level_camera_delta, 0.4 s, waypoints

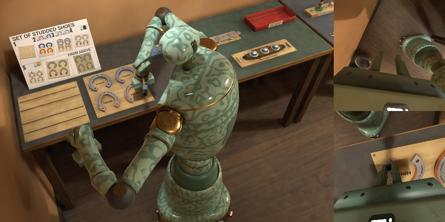R -138 1267 1184, 0 100 1, -91 0 -42, 14. L -328 1178 693, 0 100 0, 70 -1 71, 35. Base. Camera 1303, -1 77 64, 100 1 0

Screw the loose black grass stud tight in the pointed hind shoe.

R500500500499608500495 L500500500500499500500 B500500500
